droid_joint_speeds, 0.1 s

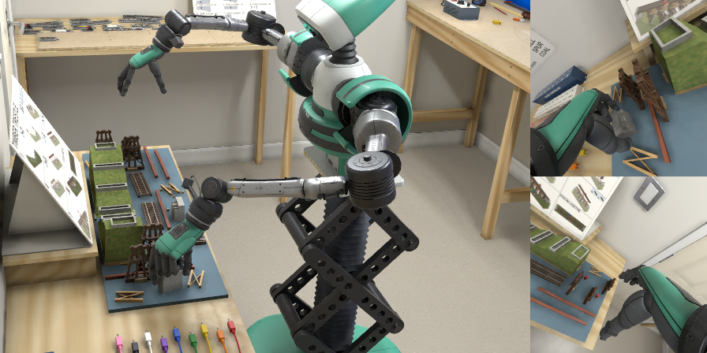R joints 109 80 -91 112 76 -70 35, 504 -342 220, 0 0 -100, 100 -1 0, 96, tips 15 -12 123, 21 106 124, 4 106 125, -13 107 122, -28 104 102. L joints 93 70 -102 104 51 -56 66, 545 342 45, 0 0 -100, -96 -29 0, 39, tips 15 -10 125, 15 -83 125, 6 -44 74, -10 -40 66, -21 -39 60. Torso joints 273. Base. Camera 777 1657 981, -28 -84 -46, -96 29 6

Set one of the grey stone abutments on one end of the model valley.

[0.00, 0.00, 0.00, 0.00, 0.00, 0.00, 0.00, 0.00, 0.000, 0.000, 0.000, 0.000, 0.000, 0.000, 0.000, 0.000, 0.000, 0.000, 0.000, 0.000, 0.000, 0.000, 0.000, 0.00, 0.00, 0.00, 0.00, 0.00, 0.00, 0.00, 0.69, 0.000, 0.064, 0.000, 0.010, -0.060, 0.000, 0.000, 0.000, 0.000, 0.000, 0.000, 0.000, 0.000, 0.000, 0.000, 0.000, 0.000, 0.000, 0.00]
